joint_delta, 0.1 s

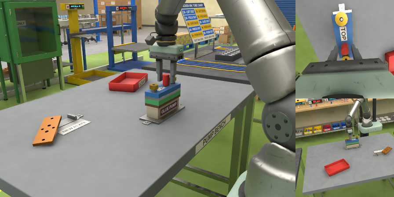R joints 27 34 -14 86 9 61 47, 498 -345 128, 0 0 -100, 100 -2 0, 42. Torso joints 498. Base. Camera 6 487 383, 54 -78 -32, -83 -56 -1

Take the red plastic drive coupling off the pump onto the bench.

R500500500500500500500460
